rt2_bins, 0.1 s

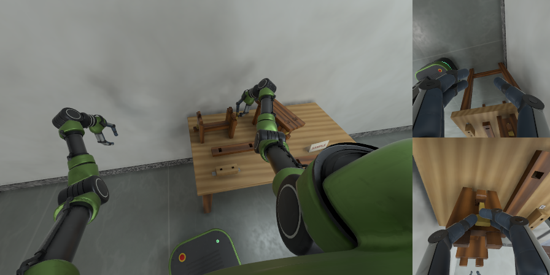R 712 -480 937, 0 35 -94, -100 -9 -3, 12, tips 0 -15 144, 12 5 142, -12 22 147. L 766 289 939, -4 -15 -99, 88 -47 4, 44, tips 0 31 146, 12 -29 147, -12 -31 147. Base. Camera 108 -28 1577, 59 -22 -78, -35 -94 0

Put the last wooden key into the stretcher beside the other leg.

0 128 128 128 128 128 128 255 128 128 128 128 128 128 128 128 128 128 128 128 128 128 128 166 128 128 128 128 128 128 128 128 128 128 128 128
